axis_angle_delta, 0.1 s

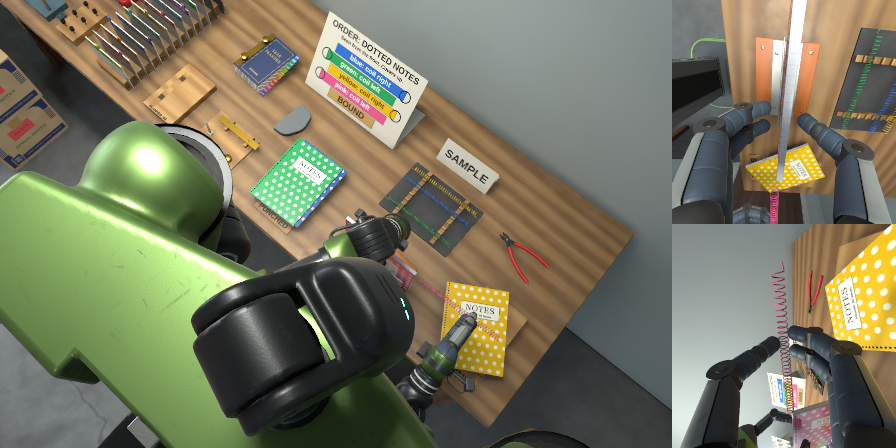R 368 -118 171, 97 1 -24, -24 -3 -97, 8, tips 0 -13 145, 12 13 146, -12 12 146. L 378 113 151, 0 0 -100, 100 -2 0, 29, tips 0 24 145, 12 -22 146, -12 -22 146. Base. Camera 31 -53 1336, 26 23 -94, 65 -76 -1

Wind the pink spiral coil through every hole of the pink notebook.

right position: 0.0 0.0 0.0; gripper: 0.0; thumb: 0.0 0.7 -0.2; index: 0.0 -0.6 -0.2; middle: 0.0 -0.6 -0.2
left position: 0.1 0.0 0.0; gripper: 2.9; thumb: 0.0 0.0 0.0; index: 0.0 0.0 0.0; middle: 0.0 0.1 0.0
base: 0.0 0.0 0.0
